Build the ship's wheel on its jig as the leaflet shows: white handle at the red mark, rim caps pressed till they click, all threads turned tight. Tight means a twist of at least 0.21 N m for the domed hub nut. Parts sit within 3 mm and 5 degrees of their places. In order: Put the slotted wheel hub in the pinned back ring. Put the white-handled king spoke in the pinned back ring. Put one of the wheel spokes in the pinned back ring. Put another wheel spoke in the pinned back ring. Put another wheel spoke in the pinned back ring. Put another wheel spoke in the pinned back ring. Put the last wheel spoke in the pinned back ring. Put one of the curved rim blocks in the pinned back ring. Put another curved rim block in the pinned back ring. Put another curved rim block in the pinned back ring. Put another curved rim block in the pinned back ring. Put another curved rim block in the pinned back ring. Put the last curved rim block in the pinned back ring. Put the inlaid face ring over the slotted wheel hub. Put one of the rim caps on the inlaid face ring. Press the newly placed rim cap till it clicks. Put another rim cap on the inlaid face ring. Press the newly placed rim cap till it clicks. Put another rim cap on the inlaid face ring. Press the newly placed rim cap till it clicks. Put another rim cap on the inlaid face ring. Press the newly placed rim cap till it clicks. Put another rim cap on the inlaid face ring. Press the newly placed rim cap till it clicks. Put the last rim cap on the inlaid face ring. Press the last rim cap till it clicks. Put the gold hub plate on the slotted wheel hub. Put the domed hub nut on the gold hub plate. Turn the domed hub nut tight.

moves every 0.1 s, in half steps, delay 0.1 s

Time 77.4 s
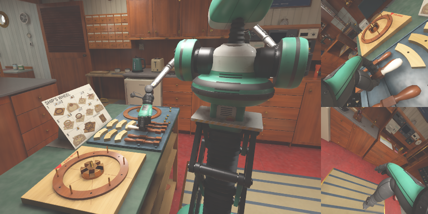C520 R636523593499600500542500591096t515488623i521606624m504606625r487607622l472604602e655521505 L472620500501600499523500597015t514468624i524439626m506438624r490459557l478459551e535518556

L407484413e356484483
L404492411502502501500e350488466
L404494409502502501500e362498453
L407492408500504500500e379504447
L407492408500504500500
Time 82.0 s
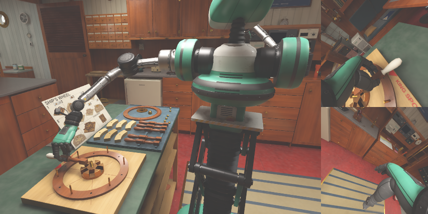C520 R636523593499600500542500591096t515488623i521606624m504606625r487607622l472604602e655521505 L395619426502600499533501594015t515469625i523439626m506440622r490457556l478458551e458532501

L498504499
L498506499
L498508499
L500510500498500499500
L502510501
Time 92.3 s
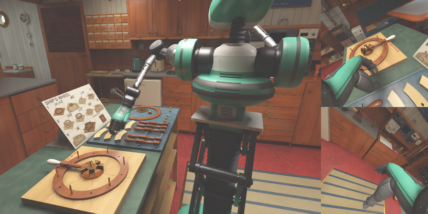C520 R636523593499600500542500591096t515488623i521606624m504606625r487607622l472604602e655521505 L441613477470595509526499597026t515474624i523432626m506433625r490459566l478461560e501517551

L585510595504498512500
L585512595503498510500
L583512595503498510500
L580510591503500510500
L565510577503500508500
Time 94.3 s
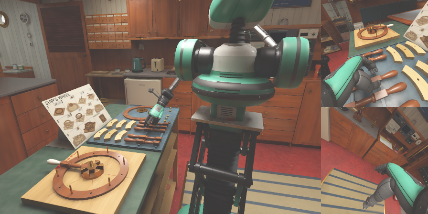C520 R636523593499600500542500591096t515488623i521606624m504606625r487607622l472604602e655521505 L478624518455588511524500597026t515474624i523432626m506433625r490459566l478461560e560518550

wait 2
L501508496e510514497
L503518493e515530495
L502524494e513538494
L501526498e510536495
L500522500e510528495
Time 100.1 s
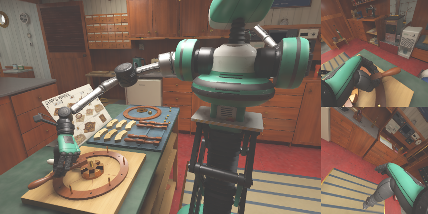C520 R636523593499600500542500591096t515488623i521606624m504606625r487607622l472604602e655521505 L404615395471589465428504569014t515469624i523440625m506439625r490457556l478459551e457542484

hold
L499500502
hold
hold
L500500500
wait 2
L501504498499496502500
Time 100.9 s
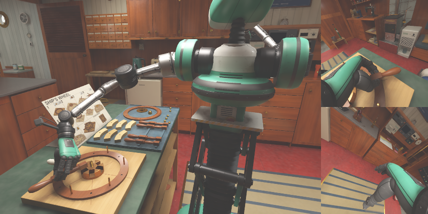C520 R636523593499600500542500591096t515488623i521606624m504606625r487607622l472604602e655521505 L403618395470589465428504570014t515469624i523440625m506439625r490457556l478459551e458544482

L500508496501492503500
L500512496
L498512499499498502500
L500512500
L500510500
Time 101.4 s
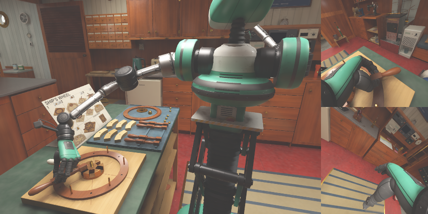C520 R636523593499600500542500591096t515488623i521606624m504606625r487607622l472604602e655521505 L403620394470588464426502567014t515469624i523440625m506439625r490457556l478459551e459546479

L502514501
L501516503
L502518501
L502516501
L500512500
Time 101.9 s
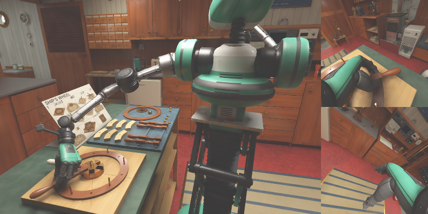C520 R636523593499600500542500591096t515488623i521606624m504606625r487607622l472604602e655521505 L403624395470588463426502567014t514469624i523440625m506439625r490457556l478459551e459548477

L500508500
hold
hold
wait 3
Lt501492498i499505498m500505498
Lt501500500i500501500m500501500
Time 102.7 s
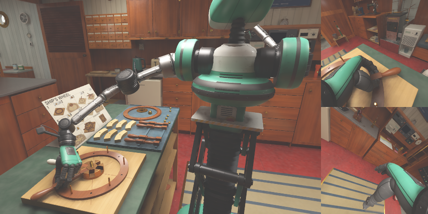C520 R636523593499600500542500591096t515488623i521606624m504606625r487607622l472604602e655521505 L403626395470588463426502567015t514470624i523440625m506439625r490457556l478459551e460549476

Lt500501500i500499500m500499500
Lt500501500i500498500m500498500
Lt500501500i500497500m500497500
Lt500502500i500497500m500497500
Lt500503500i500497500m500497500
Lt500501500
hold
Lt500499500
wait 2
L500470500
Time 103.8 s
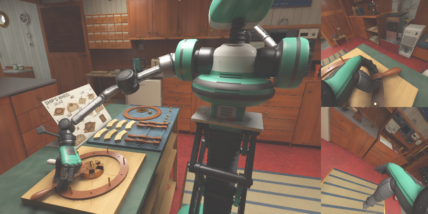C520 R636523593499600500542500591096t515488623i521606624m504606625r487607622l472604602e655521505 L403626395470588463426502567023t515473624i523434626m506434626r490457556l478459551e460550476

L503442503
L511424521503504499500i500498500m500499500r500500503l500501503
L524426544503508497500t500501500r500501504
L541448572504512495500i500499500r501503504l501502506
L554478594505516493500r500502505l500501504
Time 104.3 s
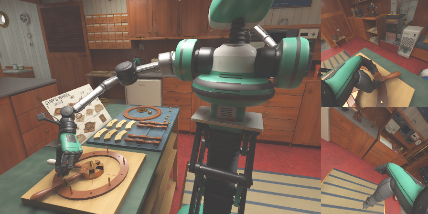C520 R636523593499600500542500591096t515488623i521606624m504606625r487607622l472604602e655521505 L406612399469589466428502569024t515473624i523433626m506433626r490458559l478459553e457539490

L561498603505518493500r500500504l500500503
L562504601505520491500r500500504l500500502
L562506601508520490500r500500502
L562506601508522490500r500500502l501500501
L562506601506524490500l501500501
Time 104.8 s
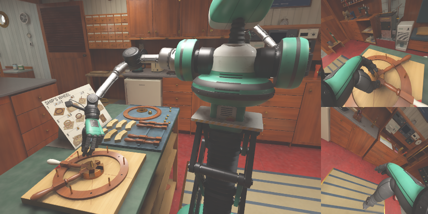C520 R636523593499600500542500591096t515488623i521606624m504606625r487607622l472604602e655521505 L421610426470592476441502581025t514473624i523433626m506433626r490460565l478461558e464524517

L561506603506526490500
L559504602507526488500l500500501
L561506603507528488500
L559506602505528487500
L559506602505528487500
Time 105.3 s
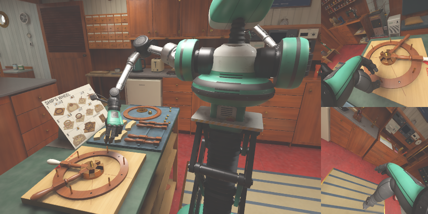C520 R636523593499600500542500591096t515488623i521606624m504606625r487607622l472604602e655521505 L437612454474596489463501593025t514473624i523433626m506433626r490460566l478460559e478510533

L559506602503528486500
L559506602503528486500
L558506604503528486500
L558506604503526486500
L558506604503526486500
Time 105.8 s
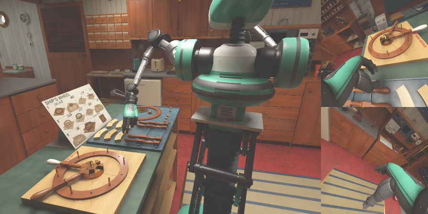C520 R636523593499600500542500591096t515488623i521606624m504606625r487607622l472604602e655521505 L454613482484599497489502599025t514473624i523433626m506433626r490460566l478460559e498502546

L558506604501526486500
L558506606501524487500
L558506606502520490500
L556506599502518490500e577494506
L552508593499516491500e565500504
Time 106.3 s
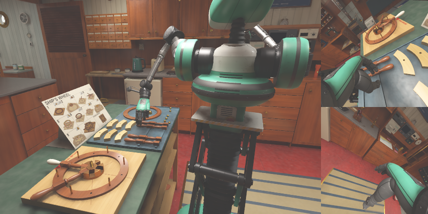C520 R636523593499600500542500591096t515488623i521606624m504606625r487607622l472604602e655521505 L470615510494600500512501599025t514473624i523433626m506433626r490460566l478460559e521498551

L544514581498514493500e546506503
L535522565500510494500e530514505
L523534541501506496500e512524509
L511538521501504496500e498526510
L502526507e495518507
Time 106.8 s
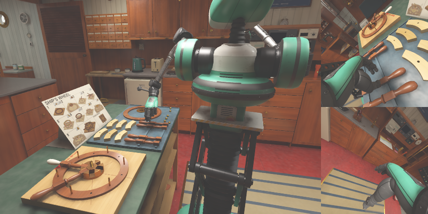C520 R636523593499600500542500591096t515488623i521606624m504606625r487607622l472604602e655521505 L481620529500600499523501597025t514473624i523433626m506433626r490460566l478460559e533501553

Le495506502
L501500498
hold
hold
L500500500
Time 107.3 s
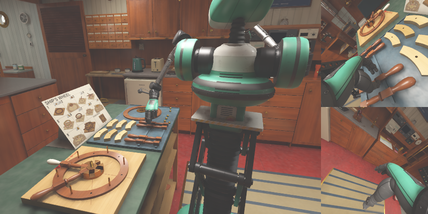C520 R636523593499600500542500591096t515488623i521606624m504606625r487607622l472604602e655521505 L482623530501600500524500597025t514473624i523433626m506433626r490460566l478460559e532504554

hold
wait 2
L498508499501500503500
L496518500
L497524501
L500526500
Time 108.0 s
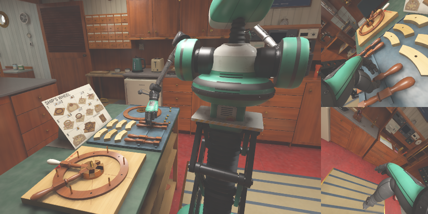C520 R636523593499600500542500591096t515488623i521606624m504606625r487607622l472604602e655521505 L481626530500600500524500597025t514473624i523433626m506433626r490460566l478460559e532506554

L500524500
L498518499
L499512497
L500508500
hold
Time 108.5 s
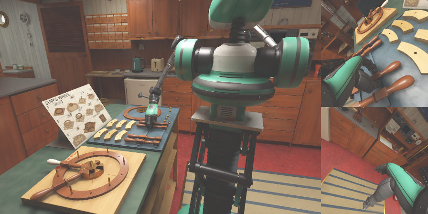C520 R636523593499600500542500591096t515488623i521606624m504606625r487607622l472604602e655521505 L481631530500600500524500597025t514473624i523433626m506433626r490460566l478460559e531511555

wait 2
Lt501496501i500506500m500506500
hold
Lt500496500i500506500m500506500
Lt500494500i500506500m500506500
Lt500495499i500502499m500502499
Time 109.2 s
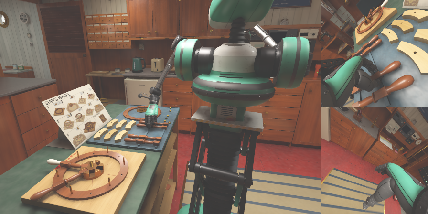C520 R636523593499600500542500591096t515488623i521606624m504606625r487607622l472604602e655521505 L481632530500600500524500597018t515471625i523438626m506438626r490460566l478460559e530511556

Lt501488496i499505498m500505497r500500498l501500499
Lt502481494i499507497m499508496r500500497l501500497
Lt502480493i499509497m499509496
Li499510497m499510496r500500497
Lr500500497l501500498
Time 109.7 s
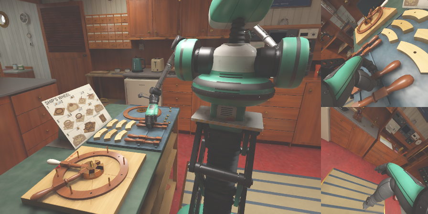C520 R636523593499600500542500591096t515488623i521606624m504606625r487607622l472604602e655521505 L481632530500600500524500597015t515469624i524439626m506439626r490460563l479460557e530511556

Ll501500498
Lr500500497l500500498
Ll500500498
hold
Lr500499498l500499498
L501484498
L501458498
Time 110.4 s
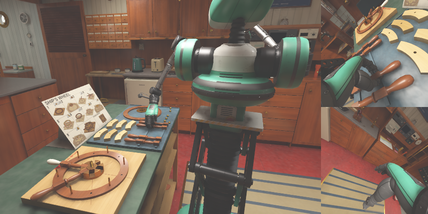C520 R636523593499600500542500591096t515488623i521606624m504606625r487607622l472604602e655521505 L481632530500600500524500597014t515469624i524439626m506439626r490460559l479460553e530511556

L495434492500504500500r500499498l500499499
L483420476500510500500
L464426454500516500500
L442450428500524500500r499498499
L427474412497532501500
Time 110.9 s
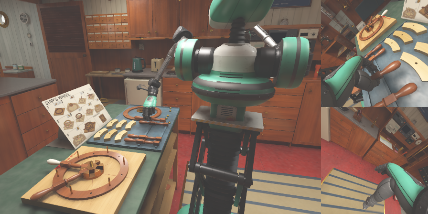C520 R637523593499600500542500591096t515488623i521606624m504606625r487607622l472604602e655521505 L477615525500600500530500595014t515469624i524439626m506439626r490458556l478459551e532497551

L423488406497536501500
L422492403499540502500
L422492403499542502500
L424492404499544502500
L422492403499546504500
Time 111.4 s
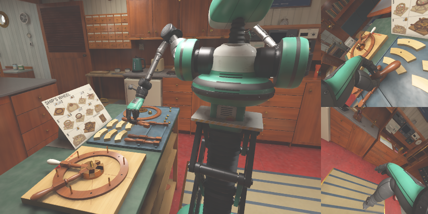C520 R636523593499600500542500591096t515488623i521606624m504606625r487607622l472604602e655521505 L457611501500600500560500580014t515469624i524439626m506439626r490457556l478458551e513496549

L422492403499546504500
L422492403499544502500i498510496
L422492403499542502500
L421492401499538502500
L422492403499534504500
